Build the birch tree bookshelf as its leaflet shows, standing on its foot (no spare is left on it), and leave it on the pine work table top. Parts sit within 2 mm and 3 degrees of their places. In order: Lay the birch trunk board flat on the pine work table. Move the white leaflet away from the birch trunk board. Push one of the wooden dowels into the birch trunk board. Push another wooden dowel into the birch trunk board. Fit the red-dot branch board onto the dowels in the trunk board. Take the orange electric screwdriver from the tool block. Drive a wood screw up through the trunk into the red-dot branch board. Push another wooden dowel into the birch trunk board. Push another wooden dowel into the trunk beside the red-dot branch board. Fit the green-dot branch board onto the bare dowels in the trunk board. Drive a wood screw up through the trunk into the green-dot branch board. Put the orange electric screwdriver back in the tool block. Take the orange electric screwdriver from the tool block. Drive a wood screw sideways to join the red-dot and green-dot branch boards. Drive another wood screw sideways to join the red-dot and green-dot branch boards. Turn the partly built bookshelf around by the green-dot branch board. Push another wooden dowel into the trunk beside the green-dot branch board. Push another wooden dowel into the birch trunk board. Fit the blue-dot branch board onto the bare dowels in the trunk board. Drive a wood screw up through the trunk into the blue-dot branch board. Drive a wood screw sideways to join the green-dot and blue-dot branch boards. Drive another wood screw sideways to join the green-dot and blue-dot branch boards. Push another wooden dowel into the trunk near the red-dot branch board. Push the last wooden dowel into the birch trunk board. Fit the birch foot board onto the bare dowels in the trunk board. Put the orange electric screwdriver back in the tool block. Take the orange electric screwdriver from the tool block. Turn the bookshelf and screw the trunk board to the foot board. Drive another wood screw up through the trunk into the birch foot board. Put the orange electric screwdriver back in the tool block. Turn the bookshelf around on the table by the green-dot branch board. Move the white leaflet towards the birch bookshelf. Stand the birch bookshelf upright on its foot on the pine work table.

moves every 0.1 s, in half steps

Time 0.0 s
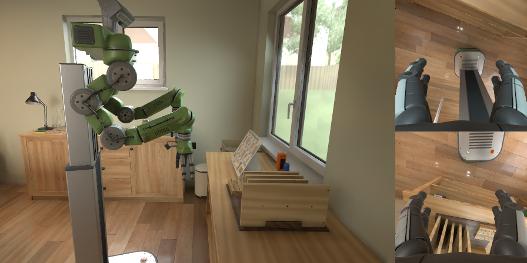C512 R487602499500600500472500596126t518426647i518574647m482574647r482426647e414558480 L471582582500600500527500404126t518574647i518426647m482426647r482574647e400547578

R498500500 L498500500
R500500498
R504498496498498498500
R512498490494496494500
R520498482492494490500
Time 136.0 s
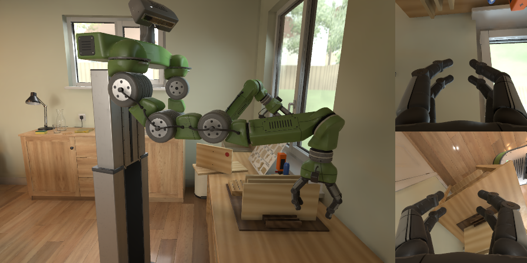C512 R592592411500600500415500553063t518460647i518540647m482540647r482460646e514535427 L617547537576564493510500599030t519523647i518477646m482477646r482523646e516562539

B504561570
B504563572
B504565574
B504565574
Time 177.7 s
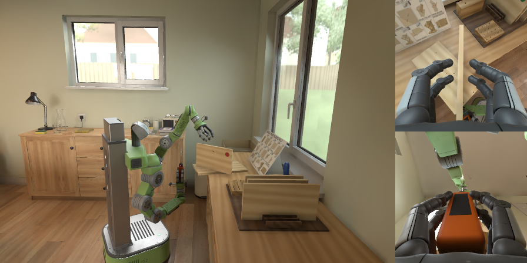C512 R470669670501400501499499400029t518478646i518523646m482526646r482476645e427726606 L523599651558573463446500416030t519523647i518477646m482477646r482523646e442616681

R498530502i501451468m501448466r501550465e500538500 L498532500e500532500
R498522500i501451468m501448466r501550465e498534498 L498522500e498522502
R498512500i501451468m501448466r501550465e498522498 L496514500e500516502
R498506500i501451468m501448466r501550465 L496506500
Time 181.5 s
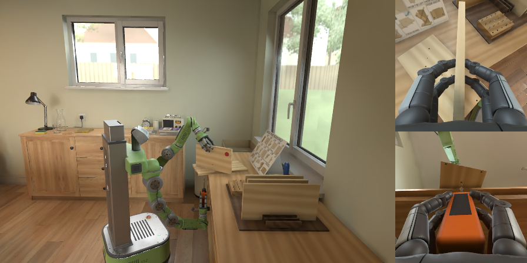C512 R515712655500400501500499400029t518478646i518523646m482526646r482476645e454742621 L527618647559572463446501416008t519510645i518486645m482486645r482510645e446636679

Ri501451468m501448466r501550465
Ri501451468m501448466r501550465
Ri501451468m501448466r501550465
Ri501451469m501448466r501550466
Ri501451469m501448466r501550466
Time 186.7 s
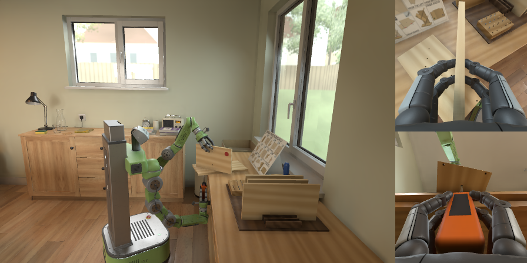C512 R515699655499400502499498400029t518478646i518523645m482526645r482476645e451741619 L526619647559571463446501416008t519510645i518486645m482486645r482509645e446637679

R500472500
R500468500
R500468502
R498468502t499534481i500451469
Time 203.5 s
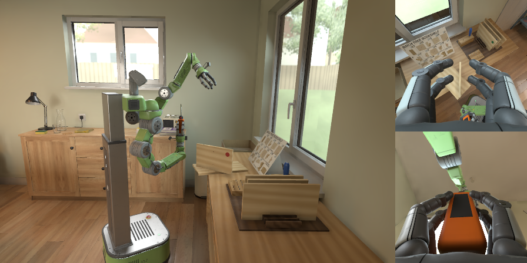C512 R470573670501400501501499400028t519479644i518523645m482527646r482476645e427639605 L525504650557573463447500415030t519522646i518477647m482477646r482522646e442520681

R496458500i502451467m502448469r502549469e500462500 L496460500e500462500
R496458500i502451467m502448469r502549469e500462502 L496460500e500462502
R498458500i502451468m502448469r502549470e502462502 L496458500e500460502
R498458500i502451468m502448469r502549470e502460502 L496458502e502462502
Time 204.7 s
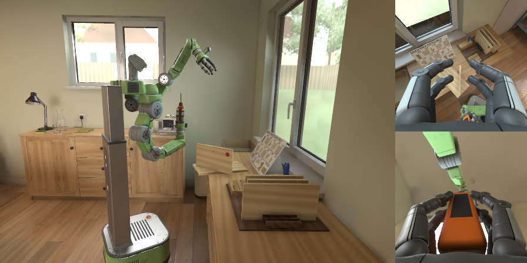C512 R470549670501400501502499400028t519479644i518523645m482527646r482476645e427614605 L525480650557573463447500415030t519522646i518477647m482477646r482522646e442496681

R496460500i502451468m502448469r502549469e502464502 L496462500e502464502
R498460502i502451468m502448469r502549469e502462502 L496462500e500464502
R498462502i502451467m502449469r502549469e502462502 L494462502e500464502
R496462500i502451467m502449469r502549469e500464502 L494462502e502466502
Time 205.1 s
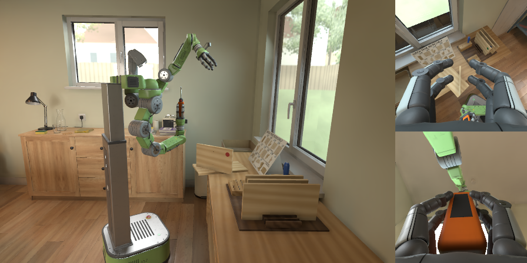C512 R470541670501400501501499400028t519479644i518523645m482527646r482476645e427607605 L525473650557573463447500415030t519522646i518477647m482477646r482522646e442488681

R496462500i502451468m502449469r502549469e500464500 L496462502e502466502
R496462500i502451468m502449469r502549469e502464502 L496464500e502468500
R496468500i502451468m502449469r502549469e502466502 L496470500e504472500
R496476500i502451467m502449469r502549469e500468500 L496478500e504480500
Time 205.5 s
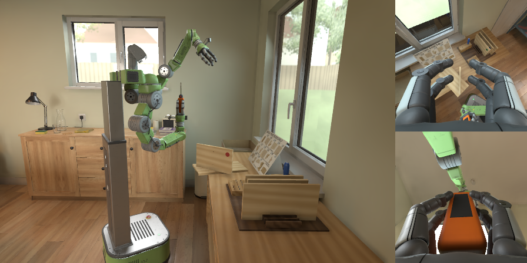C512 R470535670501400501501499400028t519479644i518523645m482527646r482476645e427599605 L525466650557573463447500415030t519522646i518477647m482477646r482522646e442482681

R498484502i502451467m502449469r502549469e500480502 L496488500e504490500
Ri502451468m502449469r502549469 Le502496502
Ri502451467m502449469r502549469
R496496500i502451467m502449469r502549469
Ri502451467m502449469r502549469 L494496502
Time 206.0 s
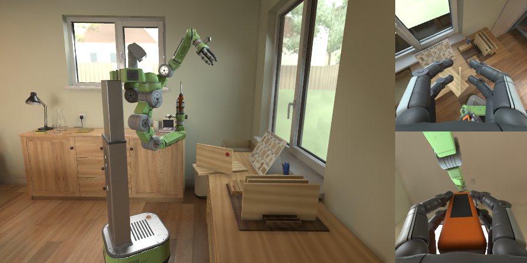C512 R470534670501400501501499400028t519479644i518523645m482527646r482476645e427597605 L525465650557573463447500416030t519522646i518477647m482477646r482522646e443480681

Ri502451467m502449469r502549469
Ri502451467m502449469r502549469 Lt500502501i500498501m500498501r500503501
Ri502451467m502449469r502549469 Lt500514504i500487503m500487503r500514504
Ri502451467m502449469r502549469 Lt500530505i500469504m500469504r500532504
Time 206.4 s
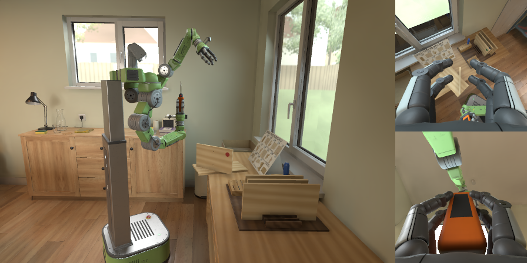C512 R470533670501400501501499400028t519479644i518523645m482527646r482476645e427597605 L525465650557573463447500415036t519526648i518474648m482474648r482526648e442480681

Ri502451467m502449469r502549469 Lt500544500i500456500m500457500r500544500
Ri502451467m502449469r502549469 Lt500538497i500461497m500461497r500539497
Ri502451467m502449469r502549469 Lt500524495
Ri502451467m502449469r502549469 Li500489497
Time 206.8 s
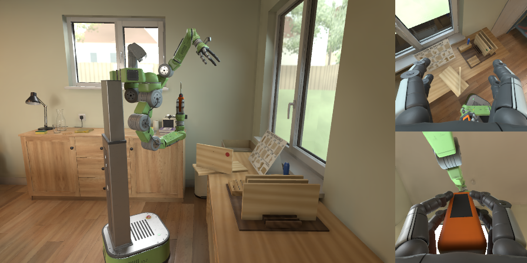C512 R470533670501400501501499400028t519479644i518523645m482527646r482476645e427597605 L525465650557573463447500415121t519569648i518433649m482433649r482568649e442480681

Ri502451467m502449469r502549469
Ri502451467m502449469r502549469 Lr500501499
Ri502451467m502449469r502549469
R496494500i502451467m503449469r502549469 L496496500
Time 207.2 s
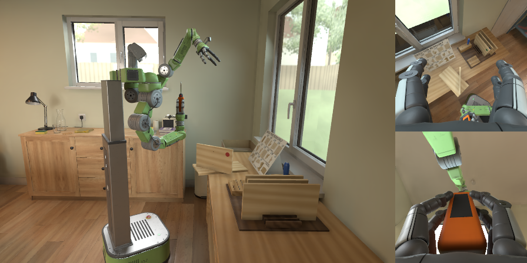C512 R470533670501400501501499400028t519479644i518523645m482527646r482476645e427597605 L525465650557573463447500415126t519575646i518426647m482427647r482573647e442480681

R496482500i502451467m503449469r502549469e502486502 L496484500e502486502
R496466500i502451467m503449469r502549469e502468502 L494466500e500468502
R496450500i502451467m503449469r503549469e502456502 L494450502e500452502
R496442502i502451467m503449469r503549469e502454502 L494444502e498444502
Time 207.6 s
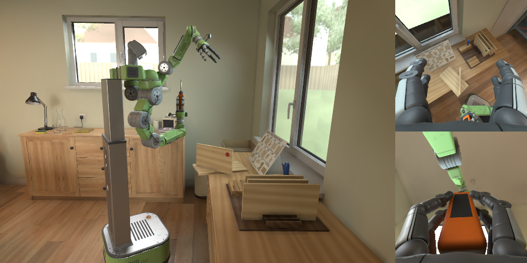C512 R470527670501400501502499400028t519479644i518523645m482527646r482476645e427591605 L525459650557573463447500416126t519575646i518426647m482427647r482574646e442474681

R496444502i502451467m503449469r503549469e502452502 L496446502e500446502
R496448502i503451467m503449469r503549469e502452502 L496450500e502452502
R498454500i503451467m503449469r503549469e500454502 L496454500e502458500
R498462500i503451467m503449469r503549469e500456502 L496464500e504468500
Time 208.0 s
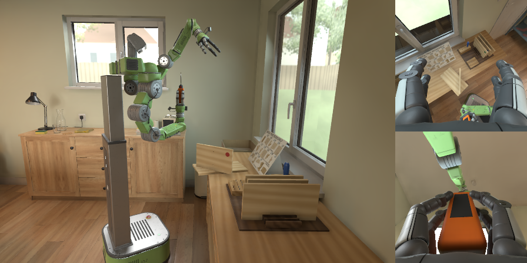C512 R470517670501400501502499400028t519479644i518523645m482527646r482476645e427581605 L525448650557573463447500415126t519575646i518426647m482427647r482574646e442463681

R496478500i503451467m503449469r503549469e500470502 L496480500e504486500
Ri503451467m503449469r503549469
Ri503451467m503449469r503549469
Ri503451467m503449469r503549469
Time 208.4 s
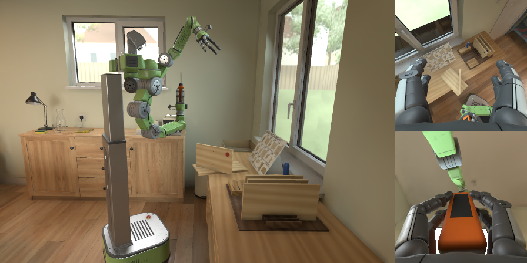C512 R470514670501400501501499400028t519479644i518523645m482527646r482476645e427578605 L525446650557573463447500415126t519575646i518426647m482427647r482574646e443461681

Ri503451467m503449469r503549469
Ri503451467m503449469r503549469 L494498502
Ri503451467m503449469r503549469 B500498499
Ri503451467m503449469r503549469 B501493496
Ri503451467m503449469r503549469 B503486492
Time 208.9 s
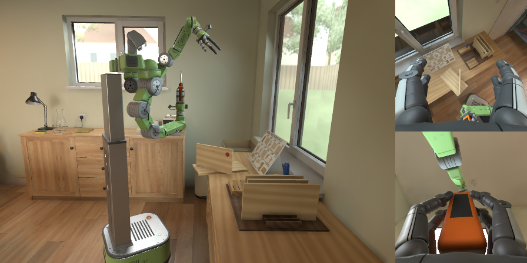C512 R471514668501400501501499400028t519479644i518523645m482527646r482476645e427578604 L525446649557573463446500416126t519575646i518426647m482427647r482574646e443461680

Ri503451467m503449469r503549469 B505479488
Ri503451467m503449469r503549469 B506473484
Ri503451467m503449469r503549469 B506467481
Ri503451467m503449469r503549469 B507461477
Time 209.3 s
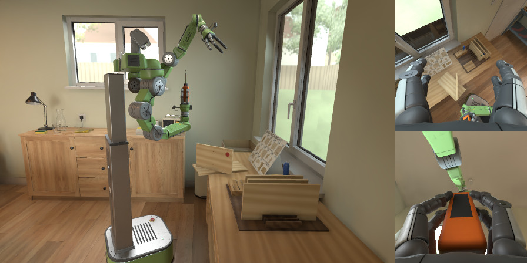C512 R481514655501400501496499400028t519479644i518523645m482527646r482476645e433578594 L534446632555573460442499419126t519575646i518426647m482427647r482574646e452461669

Ri503451467m503449469r503549469 B508456474
Ri503451467m503449469r503549469 B509451471
Ri503451467m503449469r503549469 B510447469
Ri503451467m503449469r503549469 B511443467
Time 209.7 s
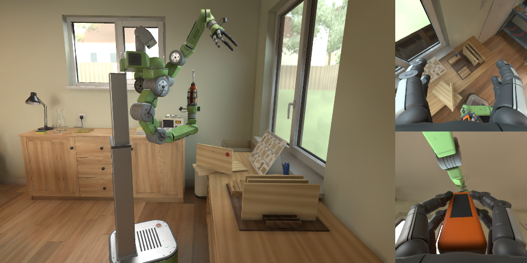C512 R495514629501400501487499401028t519479644i518523645m482527646r482476645e442578574 L546446602552573455435500424126t519575646i518426647m482427647r482574646e467461647

Rt499535481i503451467m503449469r503549469 B511440466
Ri503451467m503449469r503549469 B511438464
Ri503451467m503449469r503549469 B511436463
Ri503451467m503449469r503549469 B511436462
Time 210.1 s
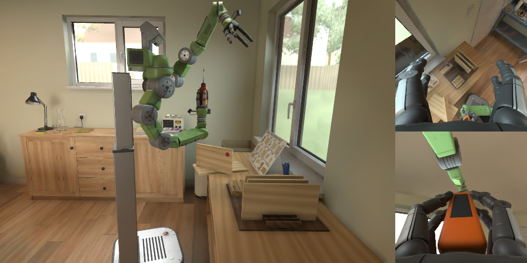C512 R510514596501400500477499403028t519479644i518523645m482527646r482476645e451578548 L558446564546573450427500431126t519575646i518426647m482427647r482574646e484461618

Ri503451467m503449469r503549469 B511435462
Ri503451467m503449469r503549469 B511436463
Ri503451467m503449469r503549469 B511437464
Ri503451467m503449469r503549469 B511440464
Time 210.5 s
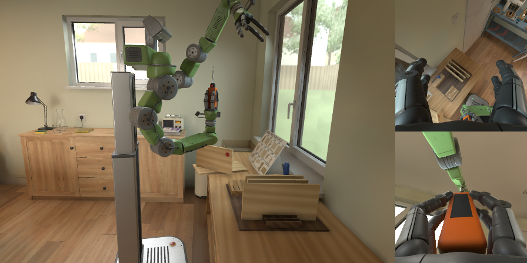C512 R521514561501400500466499406028t519479644i518523645m482527646r482476645e457578520 L566446524541573446420500440126t519575646i518426647m482427647r482574646e498461586

Ri503451467m503449469r503549469 B510443466
Ri503451467m503449469r503549469 B510446468
Ri503451467m503449469r503549469 B509449471
Ri503451467m503449469r503549469 B509454473
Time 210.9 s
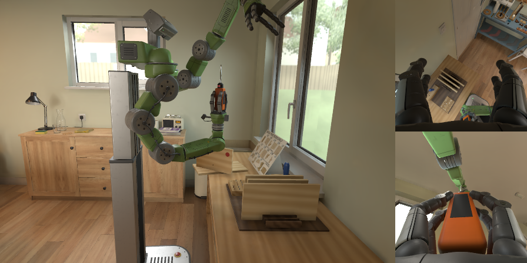C512 R528514532501400500458499409028t519479644i518523645m482527646r482476645e461578495 L569446490536573442415500447126t519575646i518426647m482427647r482574646e507461557

Ri503451467m503449469r503549469 B508460477
Ri503451467m503449469r503549469 B507466480
Ri503451467m503449469r503549469 B505471483
Ri503451467m503449469r503549469 B504477486
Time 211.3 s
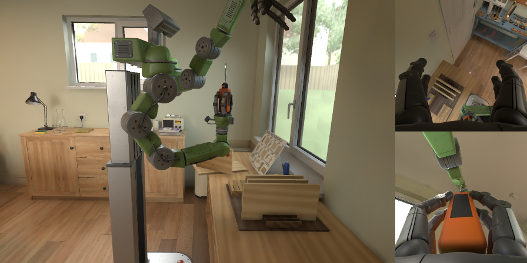C512 R531514514501400500453499412028t519479644i518523645m482527646r482476645e461578479 L569446470533574441412500452126t519575646i518426647m482427647r482574646e512461538

Ri503451467m503449469r503549469 B503484491
Ri503451467m503449469r503549469 B502491495
Ri503451467m503449469r503549469
Ri503451467m503449469r503549469
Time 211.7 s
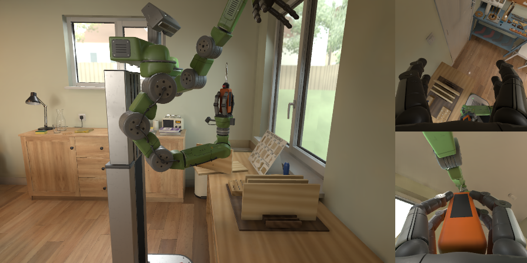C512 R531514508501400500452499413028t519479644i518523645m482527646r482476645e461578474 L569446464532573440412500453126t519575646i518426647m482427647r482574646e513461532

Ri503451467m503449469r503549469
Ri503451467m503449470r503549469
Ri503451467m503449470r503549469
Ri503451467m503449470r503549469
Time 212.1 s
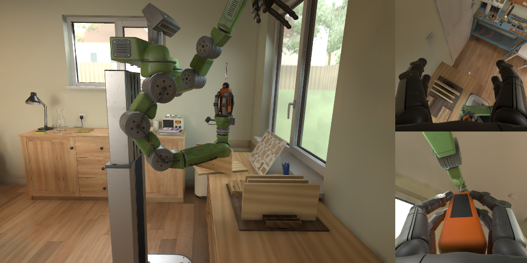C512 R531514509501400500452499413028t519479644i518523645m482527646r482476645e461578474 L569446465531573440412500453126t519575646i518426647m482427647r482574646e513461532

Ri503451467m503449469r503549469
Ri503451467m503449469r503549469
Ri503451467m503449470r503549469
Ri503451467m503449470r503549469
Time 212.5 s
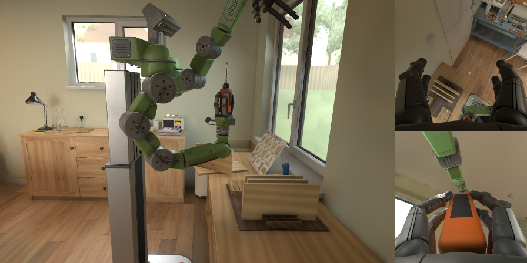C512 R531514508501400500452499413028t519479644i518523645m482527646r482476645e461578474 L569446464532573440412500453126t519575646i518426647m482427647r482574646e513461532

R498496502i503451467m503449470r503549469 Lt500497500i500501500m500501500r500498500
R500488482508498500500i503451467m503449470r503549469 Lt500496501i500504501m500503501r500495501
R506476456518498500500i503451467m503449470r503549469 Lt500486504i500520505m500519505r500480505
R510462432526496500500i503451467m503449470r503549469 Lt500498500i500502500m500502500r500499500
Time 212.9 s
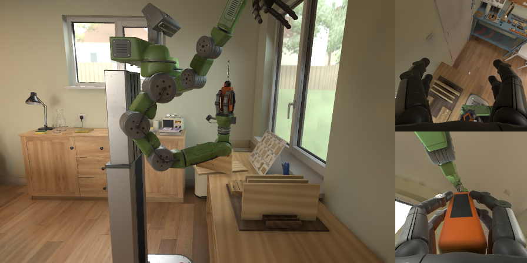C512 R533511502502400492453506412028t519479644i518523645m482527646r482476645e462577474 L569446464532573440412500453115t519566649i518436650m482435650r482564649e513461532

R512454416534494500500i503451467m503449470r503549469 Lt500492502i500512503m500512503r500488503
R514458410538494500500i503451467m503449470r503549469 Lt500506498i500492497m500492497r500508497
R516464408538494498500i503451467m503449470r503549469 Lt500504498
R516470408540494496500i503451467m503449470r503549469 Li500492497
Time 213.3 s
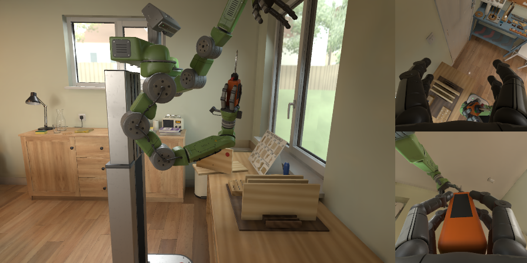C512 R536504482502406466457530415028t518479644i518523645m482527646r482476645e464577475 L569446464532573440412500453121t519569647i518432648m482432648r482567648e513461532

R518478410540494496500i503451467m503448470r503549469
R518488412540494496500i503451467m503448470r503549469 Lm500499499
R516496414540494494500i503451467m503448469r503549469
R514504416540494492500i503451467m503448469r503549469
